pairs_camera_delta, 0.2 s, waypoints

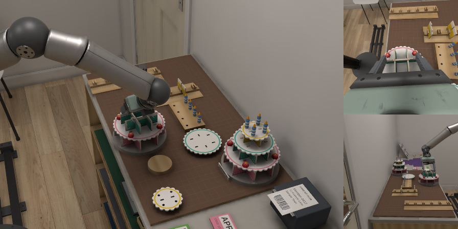R -114 -28 1448, -32 17 93, 89 -27 36, 82. Base. Camera 1004, 1 -79 -62

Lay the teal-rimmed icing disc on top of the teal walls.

position x=+7 y=-8 z=-18 rotation rx=+0.3 ry=+0.7 rz=-0.8 | base forward=+0 left=+0 turn_left=+0.0
